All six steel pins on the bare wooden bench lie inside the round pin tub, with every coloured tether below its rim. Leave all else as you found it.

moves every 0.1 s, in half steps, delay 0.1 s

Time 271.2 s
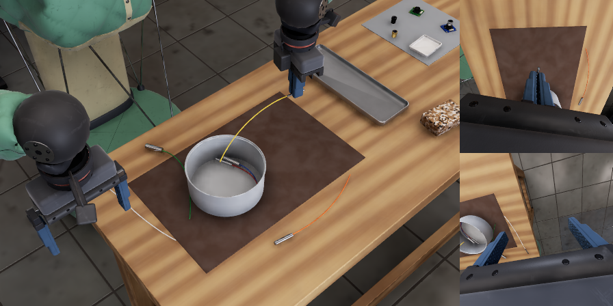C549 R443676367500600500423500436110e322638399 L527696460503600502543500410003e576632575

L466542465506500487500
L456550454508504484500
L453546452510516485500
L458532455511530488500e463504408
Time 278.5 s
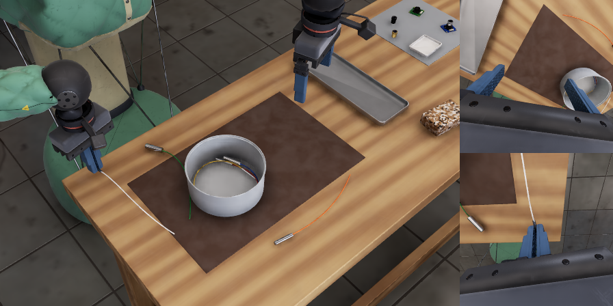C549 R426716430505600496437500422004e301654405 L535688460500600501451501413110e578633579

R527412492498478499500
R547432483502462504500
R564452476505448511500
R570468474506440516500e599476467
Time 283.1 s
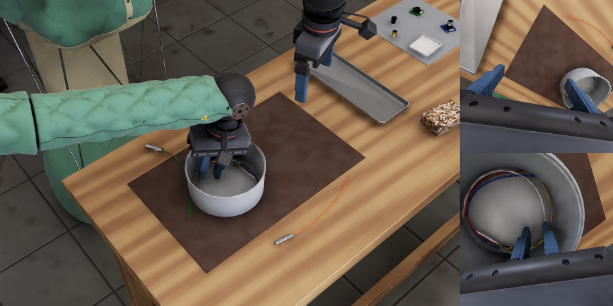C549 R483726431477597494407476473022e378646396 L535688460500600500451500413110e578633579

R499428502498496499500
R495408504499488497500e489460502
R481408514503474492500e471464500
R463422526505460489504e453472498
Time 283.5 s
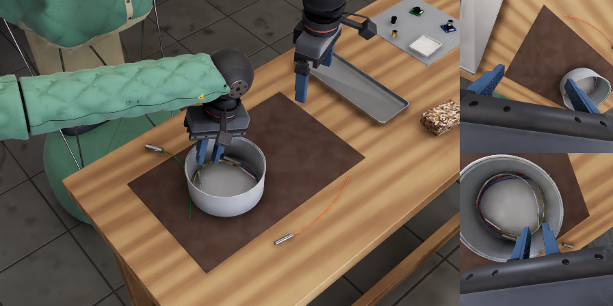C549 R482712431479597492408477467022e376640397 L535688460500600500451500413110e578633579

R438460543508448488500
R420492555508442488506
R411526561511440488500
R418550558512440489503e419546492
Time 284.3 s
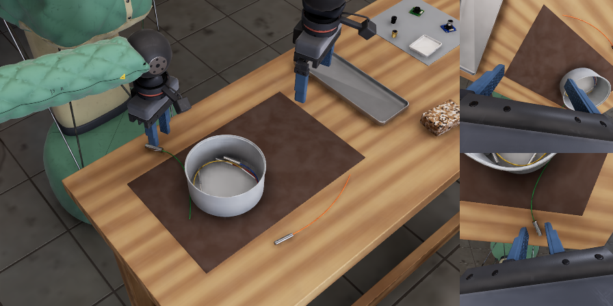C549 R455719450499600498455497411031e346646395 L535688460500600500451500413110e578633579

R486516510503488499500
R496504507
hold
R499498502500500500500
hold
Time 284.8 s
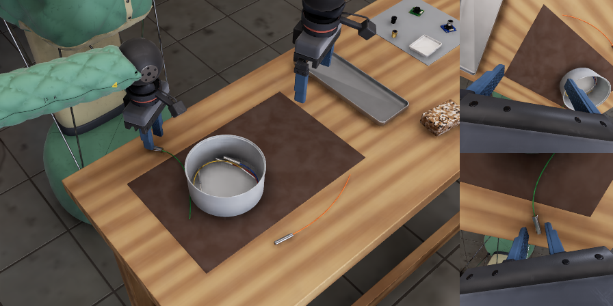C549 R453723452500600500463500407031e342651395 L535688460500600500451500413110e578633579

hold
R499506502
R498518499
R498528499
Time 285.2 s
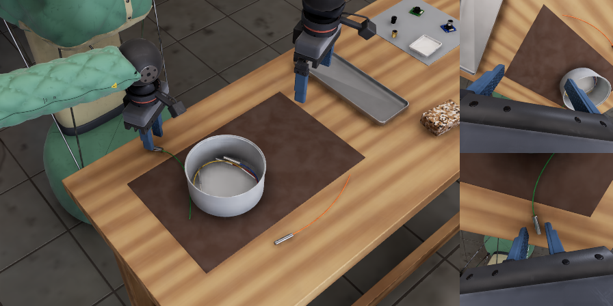C549 R452724452500600500463500407031e342651395 L535688460500600500451500413110e578633579

R497528501e506516499
R497522501e506508499
R499512502e506506499
hold
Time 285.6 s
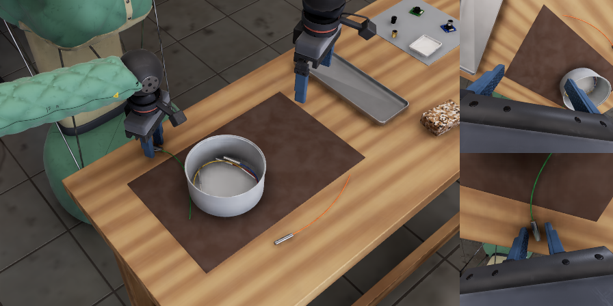C549 R452730452500600500463500407031e342653395 L535688460500600500451500413110e578634579

hold
R499498502500500500469
hold
hold
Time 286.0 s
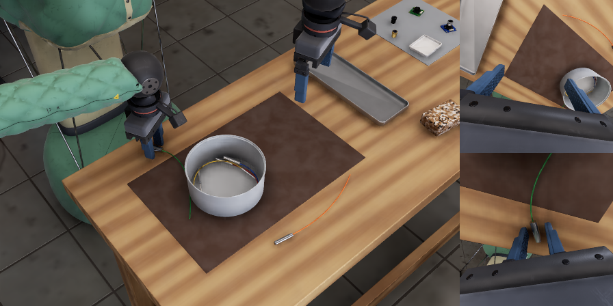C549 R452730452500600500463500407028e342653394 L535688460500600500451500413110e578633579

hold
hold
R498492503
R493486503
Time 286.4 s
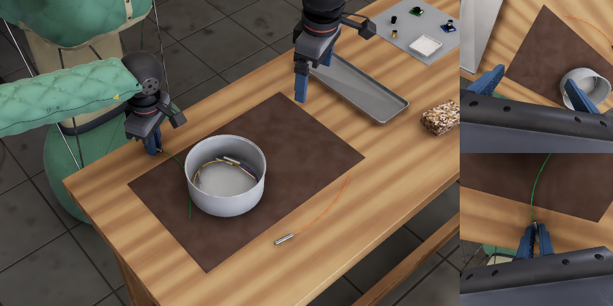C549 R452730452500600500463500407011e342653394 L535688460500600500451500413110e578633579

R482476505
R471466507
R468450508499500497500
R471436507498500496500
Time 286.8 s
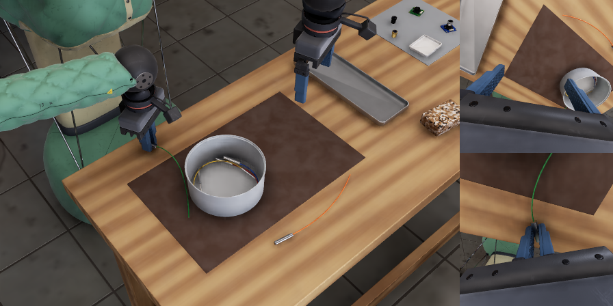C549 R449726452500600500463500407011e339652395 L535688460500600500451500413110e578633579

R479420506498500496500
R494412508499498494500e487460506
R516410513499492497500
R532416524500484500500
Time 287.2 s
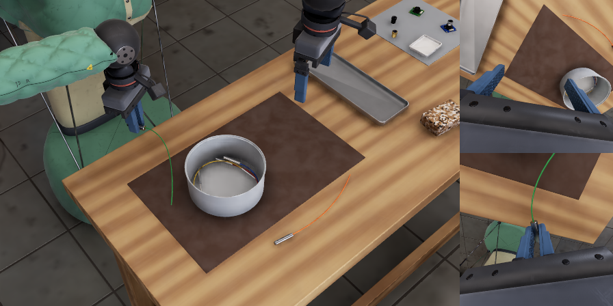C549 R445712454504600499463500407011e332645396 L535688460500600500451500413110e578633579

R552438537502474508500
R565452546502468511500
R557468540502472511500e602476498
R541478529500480507500
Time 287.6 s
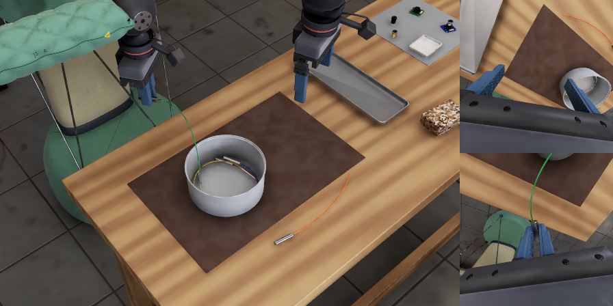C549 R454698460500600500479500402011e347637396 L535688460500600500451500413110e578633579

R519488515501488503500
R504494508 L496494502
hold
hold
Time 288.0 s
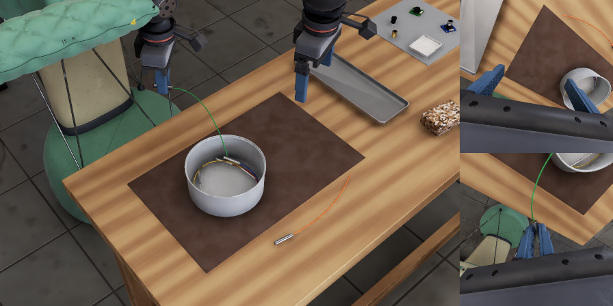C549 R460696464497600500489500401011e356634396 L535688460500600500451500413110e578633579

hold
hold
L499498502
R502504497501502503500
R510516485504502505500
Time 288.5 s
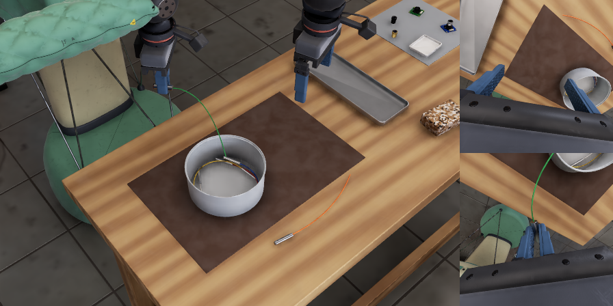C549 R460696463497600500489500401011e356635396 L535688460500600500451500413110e578634579

R522530471506500509500
R530544458508500513500
R536548450511500517500
R537542445511498517500e535530497
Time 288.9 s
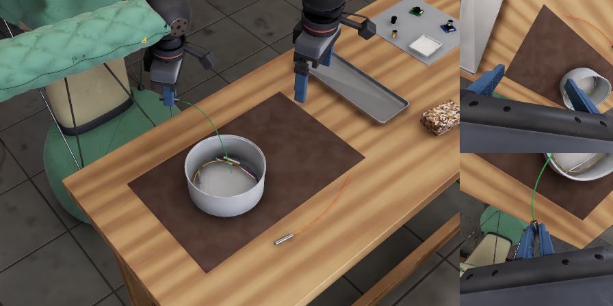C549 R464702458491599505488504401011e359639395 L535688460500600500451500413110e578634579

R539528445508492513500e539522499 L499496502
R542512444507484507500e538516501
R542502444505472503500e539514502
R545498443504464501500e541512503
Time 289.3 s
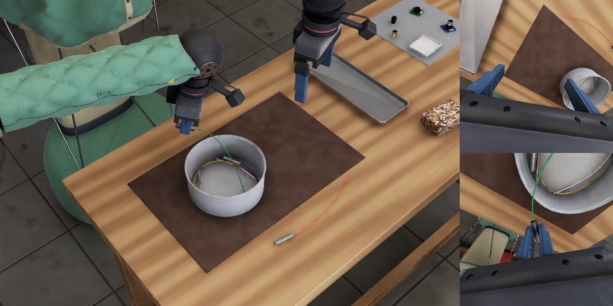C549 R472709446480597511493510401011e366643395 L535688460500600500451500413110e578633579

R545502443507462497500e537514503
R543508447509464494500e532524502
R533522457511470491500
R517544475511476488500
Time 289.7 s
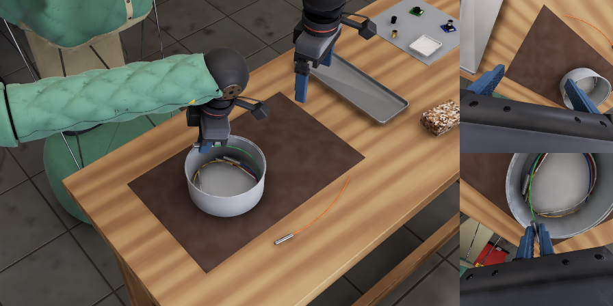C549 R482710435479597511518515403011e372645396 L535688460500600500451500413110e578633579

R502560489513482484500
R495566497514486483500
R496554499513492484500e482550498
R497538501509494489500e487532498
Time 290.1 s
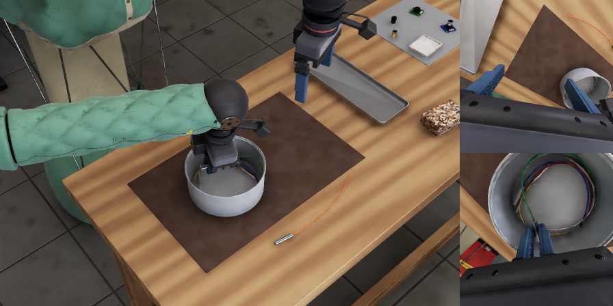C549 R484721431486597518534522408011e368655395 L535688460500600500451500413110e578633579

R497520501506498494514
hold
hold
hold
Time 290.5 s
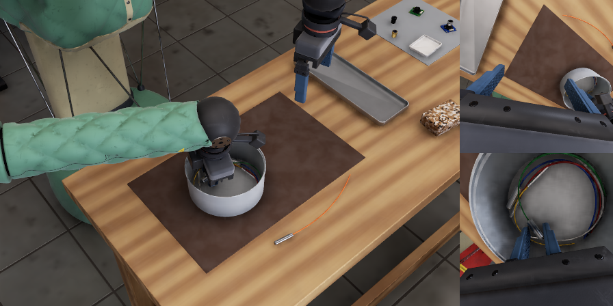C549 R483727431490597522537524410025e365659394 L535688460500600500451500413110e578634579

hold
hold
R501480503
R501460503498498499500
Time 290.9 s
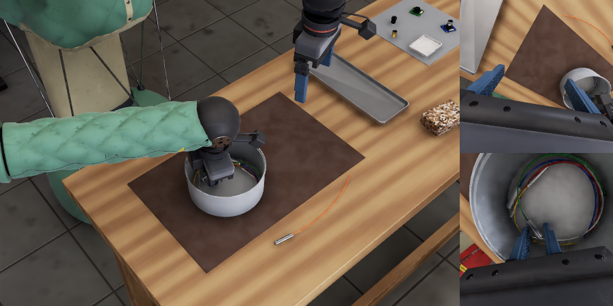C549 R483727431490597522537524410025e365659394 L535688460500600500451500413110e578634579

R501428503
R501408498497498498500
R513402487495496497500e513460502
R528420473493492496503e528460504
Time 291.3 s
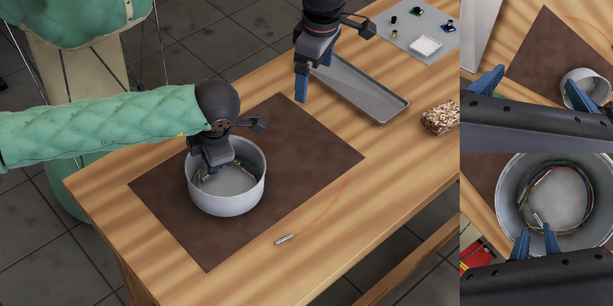C549 R484715431491597521538523410025e365654394 L535688460500600500451500413110e578634579

R549452451491490496500
R565482431489490495500
R579494418487490494500e568500509
R582504413487490494500e576502512
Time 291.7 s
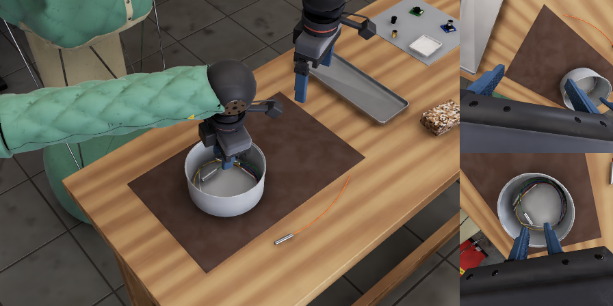C549 R493704422493599515544516412028e372647395 L535688460500600500451500413110e578634579

R577518417487490494500e575508514
R575534420486490493500
R567550429487490491500
R553558442488492492503
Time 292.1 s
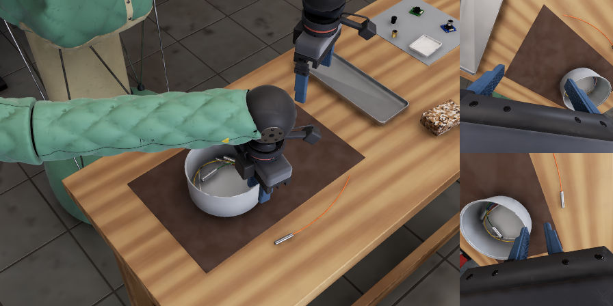C549 R509708404496600506551508414028e385648398 L535688460500600500451500413110e578634579

R539554456492494494500
R524538471493496496500
R512518486e524510507
Re514504504
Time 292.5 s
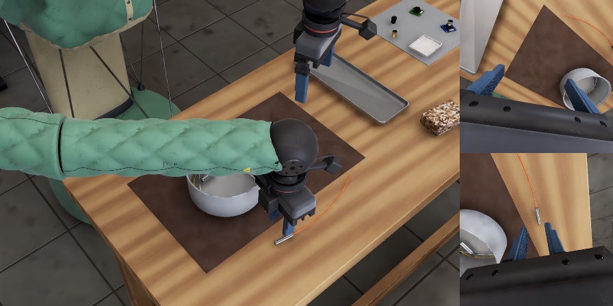C549 R518718395499600501555501417031e392653399 L535688460500600500451500413110e578634579

hold
hold
hold
hold
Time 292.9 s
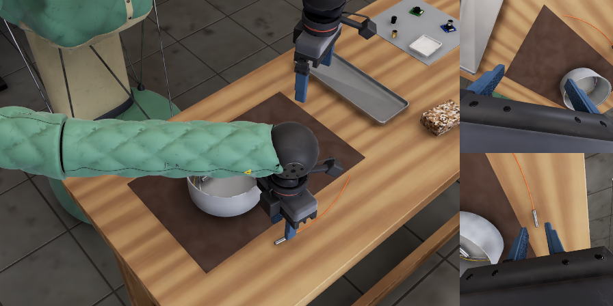C549 R519719394500600500555500417031e392653399 L535688460500600500451500413110e578633579

hold
hold
R499512502500504500500
R501530503500508500500
R502546504500508500500
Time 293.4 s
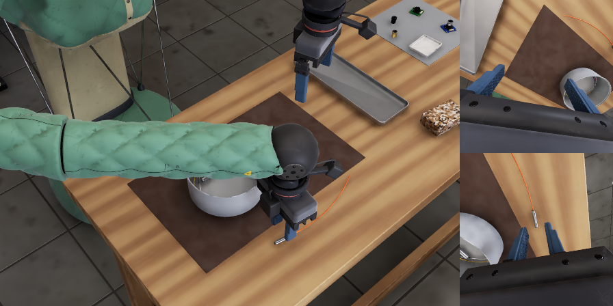C549 R519721394500600500554500416031e392653399 L535688460500600500451500413110e578633579

R502548504500508500500
R501536503
R499518502498502499469
R498504503
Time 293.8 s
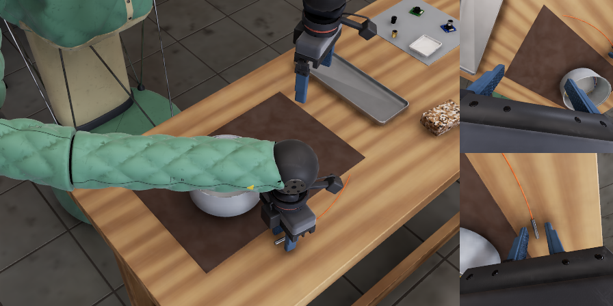C549 R520730394500600500550500413031e394658400 L535688460500600500451500413110e578633579

hold
R499498502
R498498499
hold
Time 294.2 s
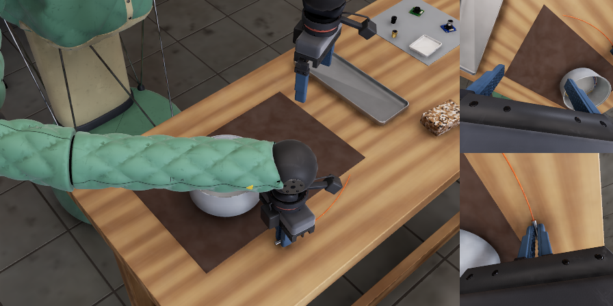C549 R520730395500600499550499413007e393659400 L535688460500600500451500413110e578633579

R497496501
R499484502501500498500
R499466502502500497500
R497440501503500495500e503484499
R496422499503500495500e500476500
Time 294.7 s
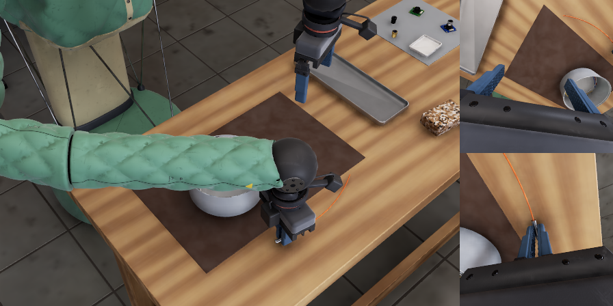C549 R520727395501600500550500413007e393658399 L535688460500600500451500413110e578633579

R491410496503494495500e496470499
R481412492502486497500
R461426479501470498500
R445440468499454502500
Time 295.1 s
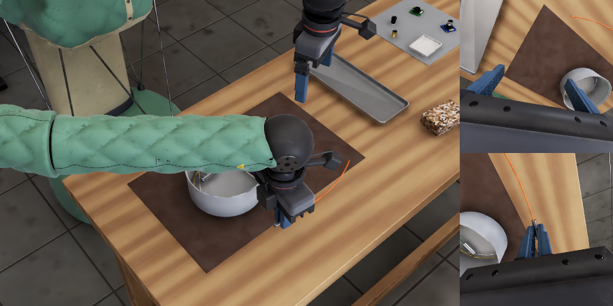C549 R518711394504600502554500416007e389651398 L535688460500600500451500413110e578634579

R428454457497442505500e462486492
R423458456493436507500e457482493
R422460455491436506500e452488492
R430466461492442504500e458490494
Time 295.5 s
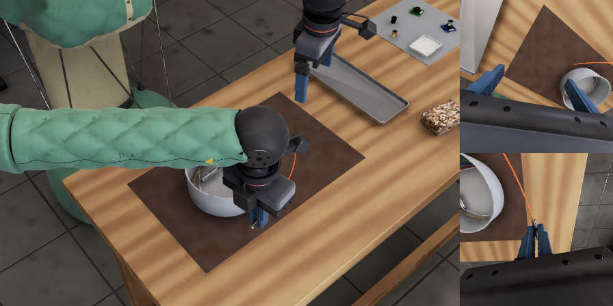C549 R505701386501600501581500442007e378646396 L535688460500600500451500413110e578633579

R448474470495456504500
R466482479496470502500
R482490491499484502500
hold
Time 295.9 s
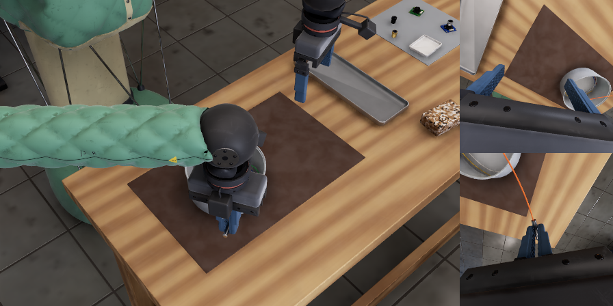C549 R494696379499600497596500472007e368643395 L535688460500600500451500413110e578633579

hold
hold
hold
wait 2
R499496504498500499500
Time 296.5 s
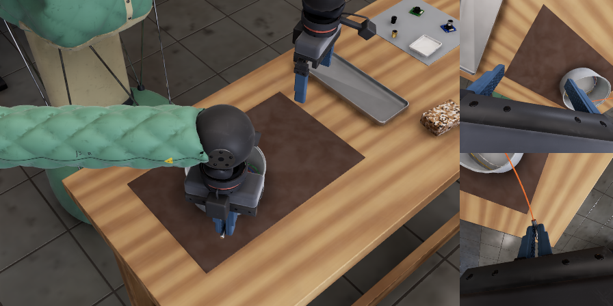C549 R493696379499600497597500474007e367643395 L535688460500600500451500413110e578633579

hold
R501496503
hold
R498500503
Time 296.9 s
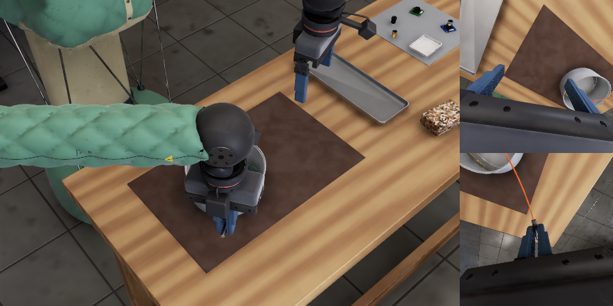C549 R493695379499600496597500474007e367643395 L535688460500600500451500413110e578633579

R497510515497500501500
R494524530492500502500
R493542550485502504500
R490552565482504505500
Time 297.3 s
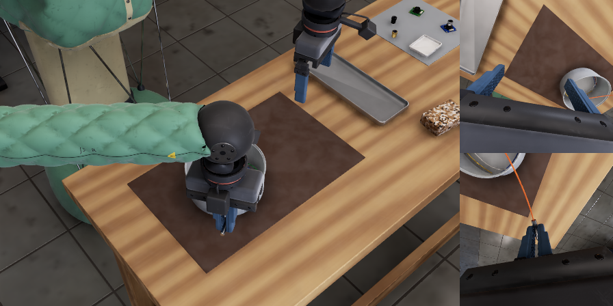C549 R493699383498600492596500474007e367644395 L535688460500600500451500413110e578633579

R491544568483516503500e516508501
R491530564487530498500
R492514559487546494500
R492506559488558492500
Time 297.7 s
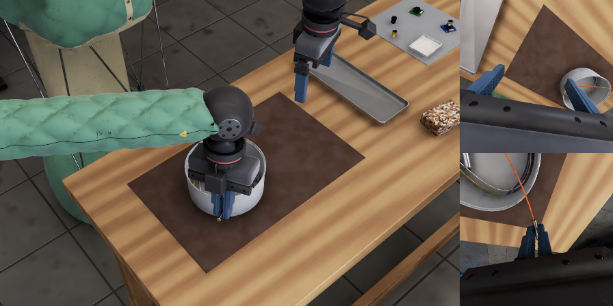C549 R491708396495598482592497460007e367644395 L535688460500600500451500413110e578633579

R494498563491562492500
R494498570494562491500e529506503
R494502573495558489500e525508502
R493508572496552488500e521512502
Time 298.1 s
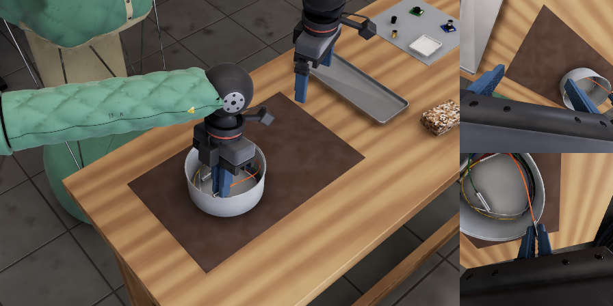C549 R490709409493597478566488426007e370645395 L535688460500600500451500413110e578633579

R493528553498540484500
R495548533499530480500
R494568513500520478500
R493570503500514478500
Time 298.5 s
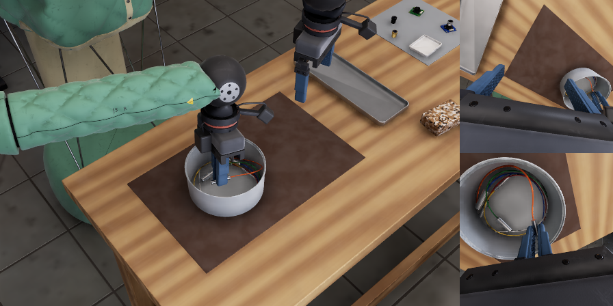C549 R489716418498597477542480411007e370649395 L535688460500600500451500413110e578633579

R496554499501510481500
R498530499500506486516e482528498
R499512502e496512499
hold
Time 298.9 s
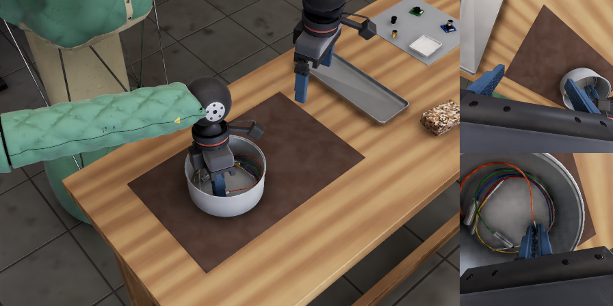C549 R489726418508597477533476409015e365657394 L535688460500600500451500413110e578633579

R499498502
hold
hold
hold
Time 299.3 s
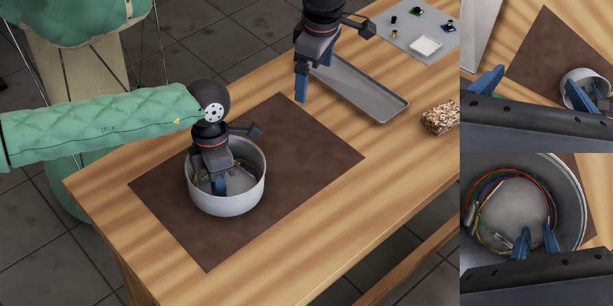C549 R489727418508597477534476409023e364657394 L535688460500600500451500413110e578633579

hold
hold
R498498499
hold
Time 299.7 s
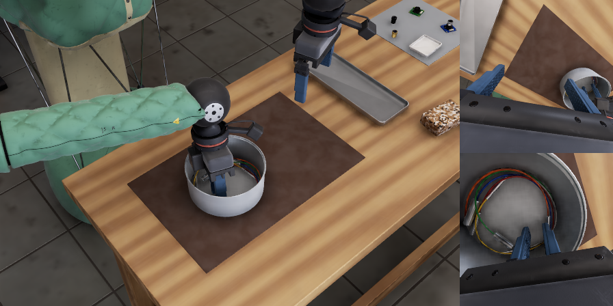C549 R489727418508597477534476409023e364657394 L535688460500600500451500413110e578633579

hold
hold
R498480503
R498460503
R499428504503500499500
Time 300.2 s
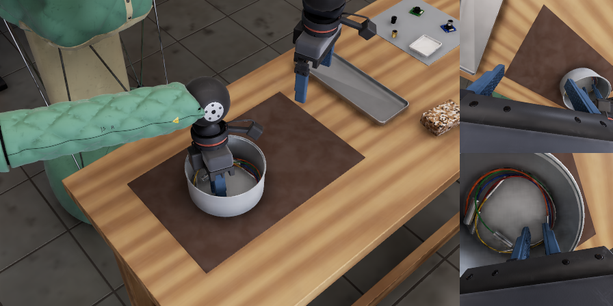C549 R488725418508597477534476409023e364656394 L535688460500600500451500413110e578633579

R501404503504500501514e502460501
R501384506509500504500
R505380511514500504540
R511376517517500507540
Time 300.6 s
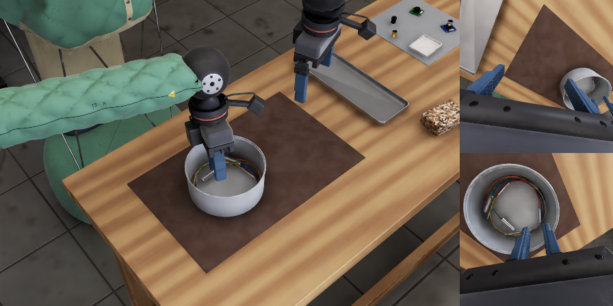C549 R489706419507598482534480408035e363648394 L535688460500600500451500413110e578634579

R513378523519500508540e532454507
R514388526519500508535
R514394526517500507525
R510422521514500504500
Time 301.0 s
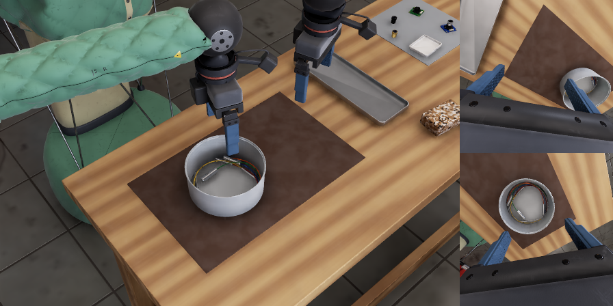C549 R492682423502600494535494406108e367638396 L535688460500600500451500413110e578633579

R507446514509500504500
R501472506
hold
hold
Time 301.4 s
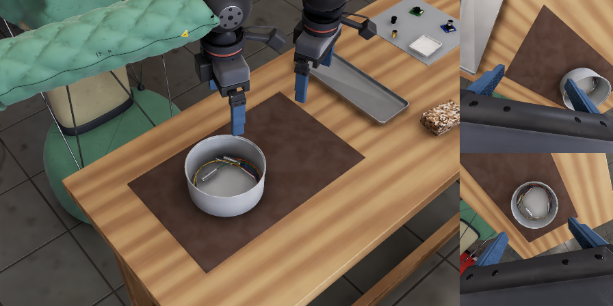C549 R493673425500600500535500406110e371635397 L535688460500600500451500413110e578633579

hold
hold
hold
hold
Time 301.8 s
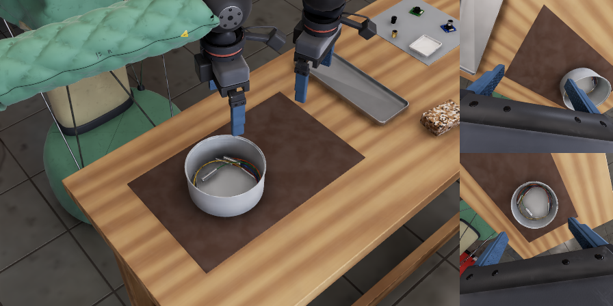C549 R493673425500600500535500406110e371635397 L535688460500600500451500413110e578633579

hold
hold
hold
